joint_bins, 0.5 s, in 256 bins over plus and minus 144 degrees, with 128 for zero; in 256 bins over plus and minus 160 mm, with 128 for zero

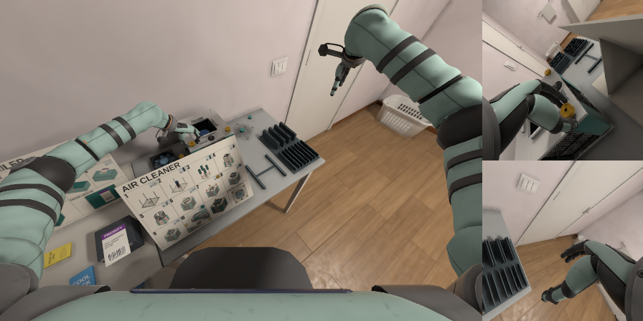R joints 75 54 -49 73 86 -110 96, 620 -322 407, -4 0 -100, 84 -54 -3, 69, tips 12 -2 104, 18 80 105, 3 80 105. L joints 54 48 -53 72 108 -63 -19, 561 208 193, 0 1 -100, -53 85 1, 34, tips 13 -16 105, 17 -63 105, 4 -63 105. Torso joints 385. Base. Head 0 52. Camera 79 0 705, 61 0 -79, 0 -100 0

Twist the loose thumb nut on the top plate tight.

128 128 128 128 128 128 128 217 128 128 128 128 128 128 128 128 128 128 128 123 143 88 117 208 108 128 128 128 128 128 128 128 128 128 128 128 128 128 128 128
